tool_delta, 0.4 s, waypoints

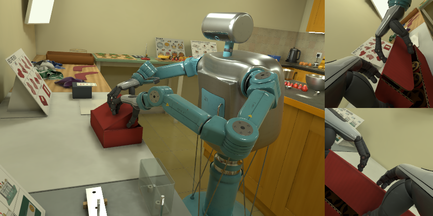R -147 346 1011, -13 93 -34, -79 -30 -53, 71, tips 16 4 125, 20 90 126, 4 91 125. L -122 351 897, -35 91 24, 75 42 -51, 61, tips 14 -8 124, 21 -86 125, 4 -83 125. Base. Camera 458, 3 31 95, 100 -10 0

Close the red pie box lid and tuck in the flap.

R495493507496501498484t500503500i500498500m500498500 L501501493501499498497t500499500i500501500m500501500 B500500500
